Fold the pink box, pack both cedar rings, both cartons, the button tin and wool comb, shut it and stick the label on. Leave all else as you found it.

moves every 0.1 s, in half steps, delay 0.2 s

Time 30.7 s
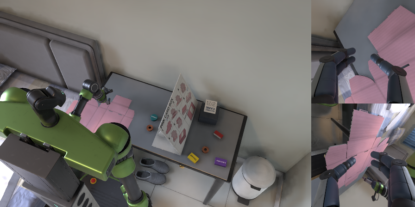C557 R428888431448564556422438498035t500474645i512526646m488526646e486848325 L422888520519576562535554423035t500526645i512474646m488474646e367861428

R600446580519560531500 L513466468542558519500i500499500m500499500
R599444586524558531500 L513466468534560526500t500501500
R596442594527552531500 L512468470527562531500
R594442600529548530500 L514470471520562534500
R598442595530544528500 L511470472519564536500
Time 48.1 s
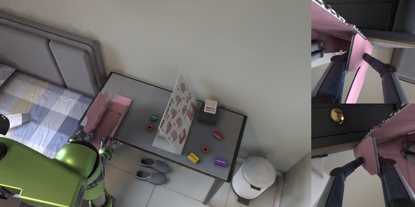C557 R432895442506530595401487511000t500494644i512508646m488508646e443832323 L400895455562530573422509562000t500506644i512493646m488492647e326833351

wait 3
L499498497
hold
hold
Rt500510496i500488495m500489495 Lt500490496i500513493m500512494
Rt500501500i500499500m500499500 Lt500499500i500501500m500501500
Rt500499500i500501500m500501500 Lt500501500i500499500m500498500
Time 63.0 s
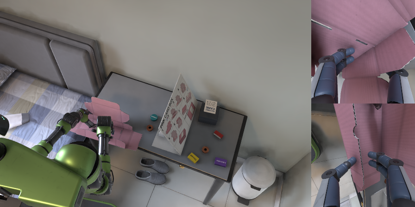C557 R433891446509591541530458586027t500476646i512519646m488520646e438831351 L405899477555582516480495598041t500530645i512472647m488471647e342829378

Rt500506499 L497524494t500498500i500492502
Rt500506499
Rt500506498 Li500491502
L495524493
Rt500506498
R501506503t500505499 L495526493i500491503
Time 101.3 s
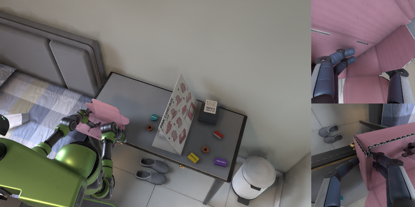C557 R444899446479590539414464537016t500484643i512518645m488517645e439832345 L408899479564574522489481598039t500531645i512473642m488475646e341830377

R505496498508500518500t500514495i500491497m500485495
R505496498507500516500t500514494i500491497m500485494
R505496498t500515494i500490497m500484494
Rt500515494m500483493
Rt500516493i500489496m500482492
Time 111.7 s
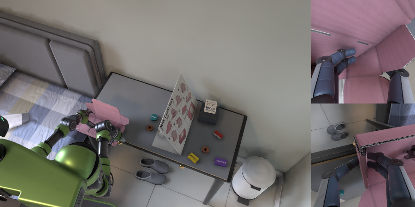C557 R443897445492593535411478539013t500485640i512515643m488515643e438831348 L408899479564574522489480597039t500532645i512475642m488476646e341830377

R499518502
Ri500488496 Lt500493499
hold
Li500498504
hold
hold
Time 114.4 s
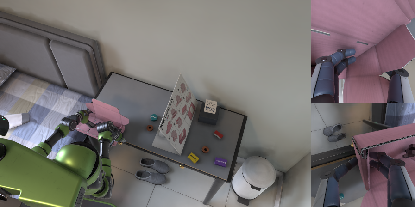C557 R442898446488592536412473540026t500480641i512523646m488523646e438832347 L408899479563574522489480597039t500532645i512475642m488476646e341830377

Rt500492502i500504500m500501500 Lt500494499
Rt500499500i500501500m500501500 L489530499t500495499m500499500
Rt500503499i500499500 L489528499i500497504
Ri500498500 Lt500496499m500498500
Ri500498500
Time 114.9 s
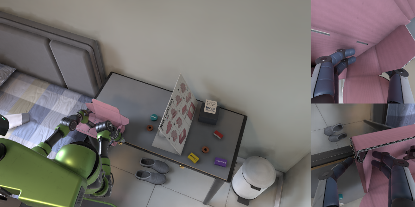C557 R442899446489593536412474540043t500468646i512530646m488527646e438832348 L408899479563574522489480597039t500531645i512474642m488476646e341830377

R501502498t500501500i500498500 Li500497505
Ri500497500 Lt500494499i500498505m500501500
Lt500493499i500499505m500502500
Ri500497500
Li500499504
hold
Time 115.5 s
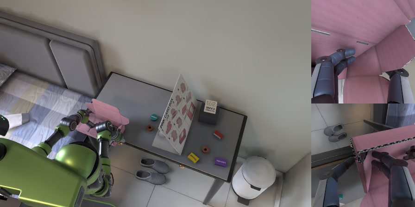C557 R442899446489593536412474540038t500472645i512528647m488527646e438832348 L408899479563574522489480597039t500531645i512474642m488476646e341830377

Lt500494499i500498504
R502504501497500496500t500505500i500499500m500495500 Lt500495499m500499500
R502506501494500490500 Lt500496499i500497504m500498500
R502506501491500484500t500505500
R500506500491500479500t500504499i500496499m500497499
R501506498489500478500t500513495i500488497m500490497 Lt500494499i500498504m500501499
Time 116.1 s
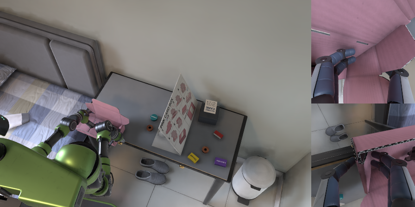C557 R442900446491594534411477540033t500476645i512527647m488524647e438831349 L408899479563574522489480597039t500531645i512474642m488475646e341830377

R503506499491500479500t500522491i500481494m500482494 Lt500492499i500499505m500502500
R503504499493500484500t500523489i500481493m500481493 Lm500502500
R502502501t500522490i500483494m500483494 Li500500504
R500500500t500521490 Lt500493499i500499504
Rt500521491m500485495 Lt500495499i500498504m500499500
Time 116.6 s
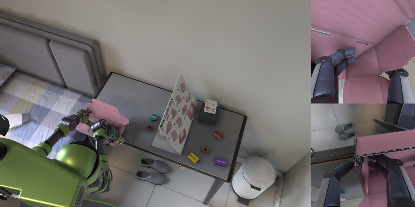C557 R443901446503596529409491541016t500484643i512517644m488516644e436831353 L408899479563574522489480597039t500531645i512474642m488476646e341830377

hold
R500500500 Lt500496499i500497504m500498500
Li500497505
hold
Lt500494499i500498504
Lt500493499i500499504m500502500
Lt500492499
R499496502503500506500
R501492503507498516500 Lt500493499
R502490501511498522500 Lt500495499i500498504m500499500
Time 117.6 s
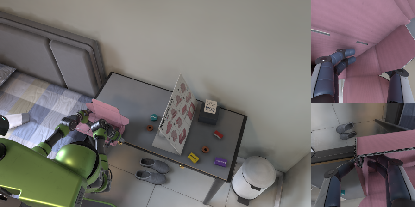C557 R443901445505596528409492541014t500485643i512516644m488515645e436831353 L408899479563574522489480597039t500531645i512474642m488476646e341830377

R504488502513500526500m500484494 Lt500496499
R504488500514500528500 Li500497505m500498501
R506488501514500528500 Lt500497500
R507490499512500527500t500519491m500482492 Lt500496500m500499500
R507490499512500525500t500521491i500484494m500480491 Li500497505
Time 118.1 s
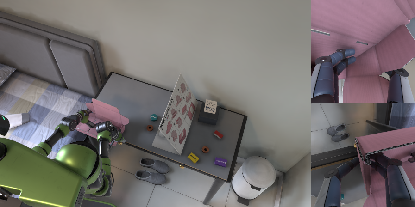C557 R443901445490593534411476539013t500485643i512516645m488516646e438831349 L408899479563574522489480597039t500531645i512474641m488475646e341830377

R507492499512500520500 Lt500495499
R505492498509500516500
R505492498m500478490
R504492497503502506500 Lt500495499i500498505
Lt500494499m500501500
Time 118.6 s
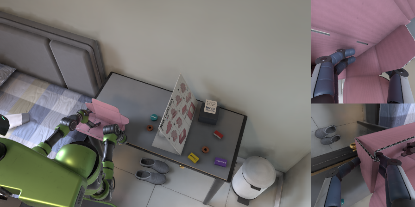C557 R444900445476588540416460537013t500487643i512516646m488517647e439832344 L408899479564574522489481597040t500531645i512474642m488475646e341830377

Rt500518491i500483492m500477488
L490526497
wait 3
R501496498503500504500 Lt500495499
R501498498503500506500 Lm500499500
R503500499504500509500
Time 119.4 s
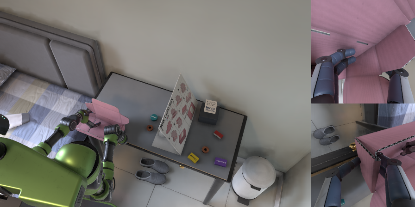C557 R444900445475588541417459537012t500487643i512516646m488517647e439832344 L408899479564574522489481598039t500531645i512474642m488476646e341830377

R503500499505502512500t500517492m500476488
R504500497506502515500 Lt500493499m500501500
R504498497507502516500 Li500498504
R504498497
hold
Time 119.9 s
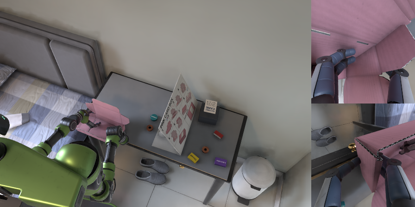C557 R445901445471586543419454536012t500487642i512516646m488517647e440832343 L408899479564574522489481598040t500532645i512475642m488475646e341830377

Rt500516494i500482492m500475487
L488526498t500494499
Li500497504m500499500
Lt500495499
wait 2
R501494498 Lt500494499i500498504
R501490498 Lm500501500
R501488498502500505500
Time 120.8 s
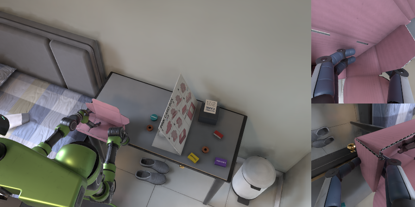C557 R445901445468583545421451535012t500488642i512516646m488518647e440832342 L408899479564574522489480597039t500531645i512474642m488475646e341830377

R503486499503500506500
R504484497504500509500
Rt500515494m500474486
R504488497503502506500 Lt500495499i500497504m500499500
hold
R503490499
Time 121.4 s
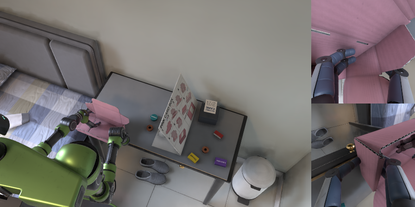C557 R445900445465582545422448535012t500487643i512516646m488517647e440832341 L408899479564574522489481598039t500531645i512474642m488476646e341830377

hold
hold
Li500498504
hold
hold
Lt500494499
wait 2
L488530498
Rt500515495i500482491m500474485 L488534498
L488538498
L488540498
hold
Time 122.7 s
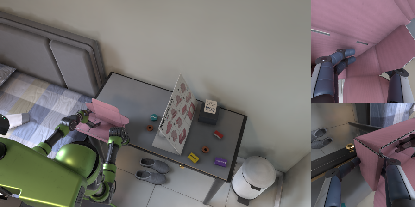C557 R445900445465582545422448535013t500486643i512515646m488517647e440832341 L408899479564574522489481598039t500531645i512474642m488475646e341830377

hold
hold
hold
Lt500495499
hold
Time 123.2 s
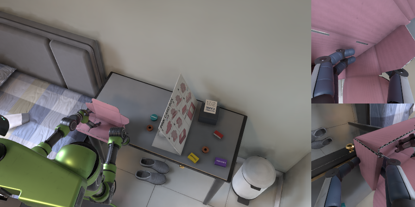C557 R444900445465582545422447535013t500486644i512515646m488517647e440832342 L409899479564574522489481597039t500531645i512473641m488475646e341829377

Li500498505
Lt500496500
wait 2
R505494498501500498500
R508496498500500496500 Lt500497499
R508496498498500492500 Li500498505m500499500
R509496496496502491500i500483491m500473484
R510494494495502493500
R513494493497502494500 Lt500496500
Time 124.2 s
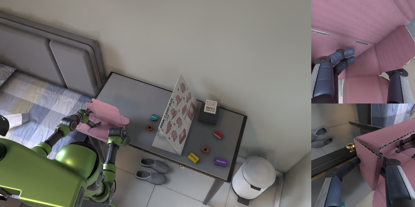C557 R445900445467583545421450535013t500486644i512515646m488517647e440832342 L408899479564574522489480597039t500530645i512473641m488475646e341830378

Rt500521488i500483492m500480491 Lt500496499i500499505m500501500
R513496493
hold
L488538493t500497500
Rt500516491 Li500499505
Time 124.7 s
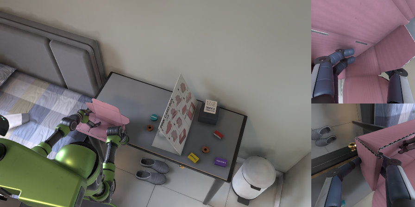C557 R445900445471585543419454536011t500489642i512517647m488519647e440832343 L408899479564574522488480597039t500529645i512472641m488475646e341829378

Lm500499500
Lt500498499i500498505
hold
R502494496495500493500t500508496i500490496m500488496 Lt500499500m500499500
R489494503486498481500t500499500i500499500m500499500 Lt500498500
R482494508478498470500t500498500i500501500m500501500 Lt500496500i500499505m500501500
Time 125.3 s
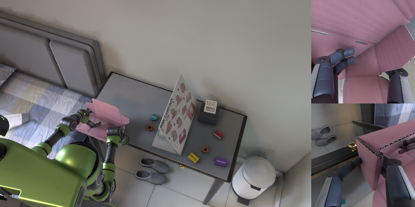C557 R445900445471585544419454536011t500490641i512518647m488519648e440832342 L409899479564574522488480597039t500530645i512473641m488474646e341830378

R478494511473498462500t500498500i500502499m500502499 Lt500495499
R481498510470498459500t500499499i500503499m500504499
R484498509470498456500
R486498508470498456500 L489538496t500495499
R487498507471500457500t500505498i500501500 L489540496
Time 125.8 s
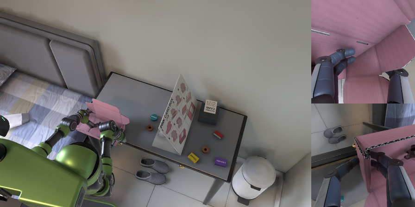C557 R444899446485593534413472539020t500484643i512521647m488521648e438831350 L409899479564574522489480597039t500531646i512474641m488475646e341829377

R490496506472500455500t500506498
R490494506472500455500t500508497
R490494506472500455500t500499501i500498500m500497499
R490494506472502455500t500501500i500495499m500494498
R493494505477500462500t500503500i500494499m500493498
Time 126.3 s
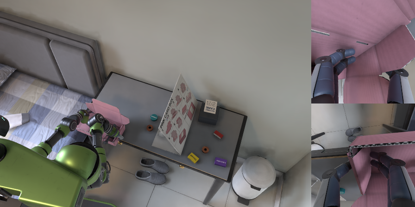C557 R443899446517598513409510541026t500481643i512524647m488525647e433827364 L409899479564574522489480597039t500531645i512474641m488475646e341829378

R496496503485500473500t500505499i500496499
R497496501t500504499i500498499m500498500
Rt500503499i500499500m500501500
Rt500501499i500501500
Rt500501500m500502501
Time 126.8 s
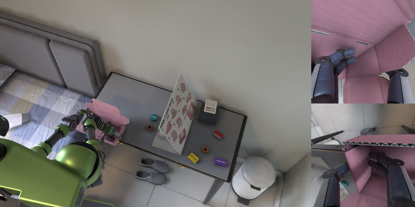C557 R442898446538592501415535538024t500479645i512521646m488518645e427822376 L409899479564574522489480597039t500531645i512474641m488475646e341829378

Rt500502499m500501500
R499502502t500511497i500494499m500495499
R502504501t500520492i500486496m500487496
Rt500527487i500481493m500481493
R502504501i500485494m500486494
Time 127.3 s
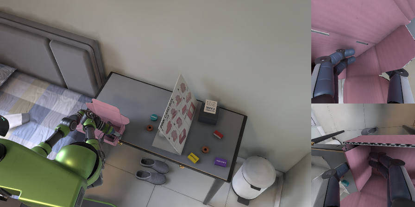C557 R442897446539592500415536538025t500478645i512522646m488520646e427822376 L409899479564574522489480597039t500531645i512474641m488475646e341829378

R499502502499500502500t500524488i500489497m500489496
R496502503501500503500i500493499 Lt500494499
R498502504504500509500 L489540496
R499500502507500516500i500492498m500491497
R502500501509500521500i500492497
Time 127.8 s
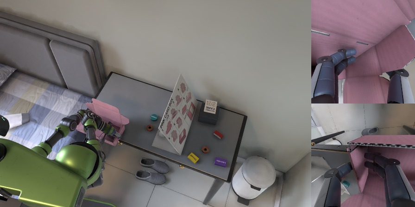C557 R443898446539592500415536538005t500487642i512510644m488509643e427822375 L408900479563574523489479597038t500531645i512477641m488475646e341830378

R502498501509500521500
R502498501508500518500t500520490m500490496
R502498501507498516500m500489495
Rt500520490i500489496m500487494
Lt500495500
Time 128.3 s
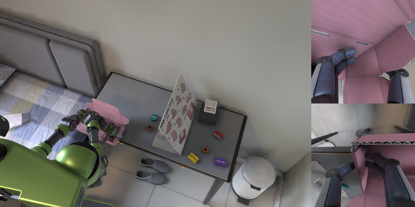C557 R444897445527596505411523540005t500489641i512511644m488510644e431825369 L408900479563574523489479597038t500531645i512476641m488475646e341829378

R498500504501500503500
R498500504i500487495m500485494 Li500495505
Lt500496499m500499500
hold
Lt500497499i500495505
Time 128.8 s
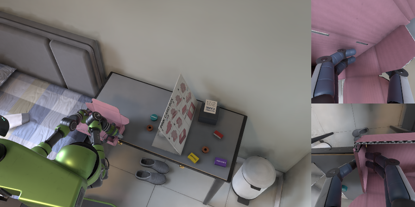C557 R444897445522597508410518540004t500490641i512512645m488511644e432826367 L408899479563574523489479597038t500531646i512476641m488475646e341829378

hold
R498502504 Lt500495499i500496505m500501500
R498506504499500502500 Lt500494499m500502500
R499510502501500503500 Li500497505
R499514502502500505500
R499516502502500505500
R499520502502500505500 Lt500496500i500494506m500499500
R499522502502500505500 L489540494m500498500
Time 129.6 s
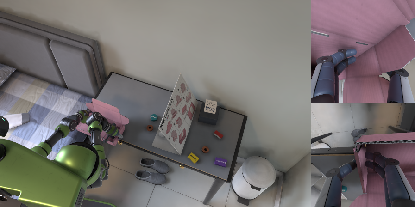C557 R444897445521597509410516540004t500490642i512511645m488510644e432826366 L408900479563574523489479597037t500531645i512477641m488476646e341829378

L489542494t500497500i500493506
Rt500518491i500486493m500486494
hold
Lt500494499i500493505
Li500494505m500501500
Lt500493499
hold
Rt500517492i500487495m500487495
Rt500513495i500491497m500491497 Lt500494500
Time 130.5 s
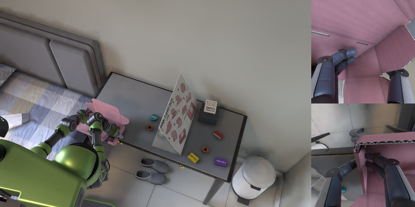C557 R444898446518598510409512541004t500489641i512510644m488510644e433827365 L408900479563574523489479597038t500532646i512478641m488475646e341829378

R501518503t500510497i500493498m500494498
Rt500508498i500495498m500495498 Lt500495499
Rt500507498i500496499m500496499 Lt500496499i500493506m500499500
R502516501496500498500t500506499i500498500m500498500
R502516501m500499500
R502516501496500495500t500506498i500499500m500499500
R500514500496500495500 Lt500495500i500494506
R500514500496500495500t500506498i500497500m500498500 Lm500501500
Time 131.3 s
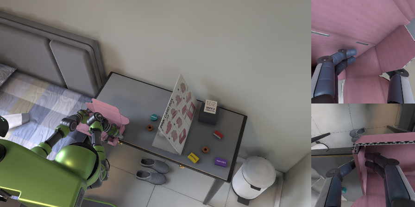C557 R444899446519598510410513540005t500488643i512511644m488510644e433827366 L408900479563574523489479597039t500532645i512477641m488474646e341829378

Lt500495499
Rt500505499 Lt500495499
Ri500497499 Lt500496499i500493505m500499500
Rm500497500 Li500493506
Rt500506498 Lt500497500
Lt500496500
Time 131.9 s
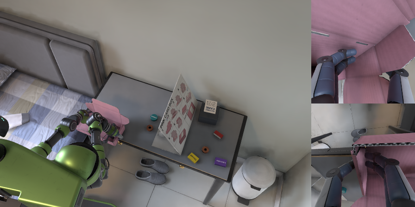C557 R444899446521597508410516540005t500488643i512511645m488511644e432826367 L408900479563574523489479597038t500531645i512477641m488475646e341829378

Li500494506
R501510503t500504499i500498500m500498500 Lt500495499m500501500
R500506504499500502500t500501500i500499500m500499500
R498504504502500505500t500499500i500501500m500501500 Lt500496499
R498498504505500512500t500497500i500503500m500503500
R501492503508500518500t500497500i500504500m500504500 Li500493506m500499500
R504488502511500526500t500494500i500507500m500508500
R504486500511500526500t500492501i500509501m500509501
R504490502508500518500i500509501m500509501 Li500494506
